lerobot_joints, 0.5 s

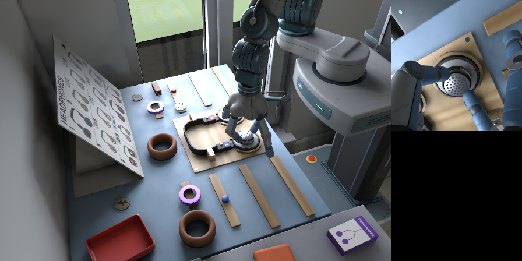R joints 63 -102 25 122 0 33 23, 387 62 40, -1 0 -100, 96 29 -1, 35, tips 0 -27 157, 98 0 156, 0 27 157, -98 0 156. Torso joints 554. Camera 716 716 768, -19 -69 -70, -95 31 -5
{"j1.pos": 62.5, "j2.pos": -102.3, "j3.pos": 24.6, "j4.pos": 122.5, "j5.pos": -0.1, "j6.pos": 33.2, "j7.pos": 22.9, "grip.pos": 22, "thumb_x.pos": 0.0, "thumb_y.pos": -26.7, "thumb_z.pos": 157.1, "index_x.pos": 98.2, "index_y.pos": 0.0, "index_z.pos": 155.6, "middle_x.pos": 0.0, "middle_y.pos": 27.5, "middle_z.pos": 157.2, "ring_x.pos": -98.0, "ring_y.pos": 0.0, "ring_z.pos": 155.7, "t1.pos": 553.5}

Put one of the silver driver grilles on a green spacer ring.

{"j1.pos": 62.5, "j2.pos": -102.3, "j3.pos": 25.1, "j4.pos": 122.5, "j5.pos": -0.1, "j6.pos": 32.5, "j7.pos": 22.9, "grip.pos": 28, "thumb_x.pos": 0.0, "thumb_y.pos": -30.9, "thumb_z.pos": 156.9, "index_x.pos": 98.6, "index_y.pos": 0.0, "index_z.pos": 155.7, "middle_x.pos": 0.0, "middle_y.pos": 31.6, "middle_z.pos": 157.2, "ring_x.pos": -97.9, "ring_y.pos": 0.0, "ring_z.pos": 155.7, "t1.pos": 553.5}
